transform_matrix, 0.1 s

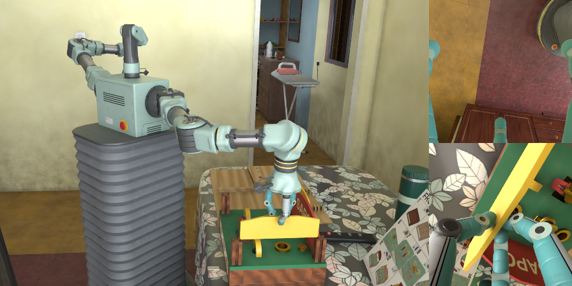R -60 -787 217, 2 4 -100, 68 73 5, 2, tips 0 -14 146, 5 4 146, -5 4 146. L 361 501 339, 0 0 -100, 0 -100 0, 142, tips 0 82 147, 71 -41 147, -71 -41 147. Base. Camera -886 -1298 737, 70 65 -30, 68 -73 1
right matrix: -0.732 0.681 0.022 -0.060 0.681 0.731 0.045 -0.787 0.015 0.047 -0.999 0.217; gripper: 0.002; thumb: 0.000 -0.014 0.146; index: 0.005 0.004 0.146; middle: -0.005 0.004 0.146
left matrix: 1.000 0.002 -0.001 0.361 0.002 -1.000 -0.001 0.501 -0.001 0.001 -1.000 0.339; gripper: 0.142; thumb: 0.000 0.082 0.147; index: 0.071 -0.041 0.147; middle: -0.071 -0.041 0.147
base: 0.000 0.000 0.000

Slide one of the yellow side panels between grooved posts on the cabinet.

right matrix: -0.733 0.680 0.020 -0.061 0.680 0.732 0.046 -0.786 0.016 0.047 -0.999 0.213; gripper: 0.015; thumb: 0.000 0.006 0.135; index: -0.018 -0.011 0.127; middle: 0.017 -0.010 0.128
left matrix: 1.000 0.002 -0.002 0.361 0.002 -1.000 -0.002 0.501 -0.002 0.002 -1.000 0.338
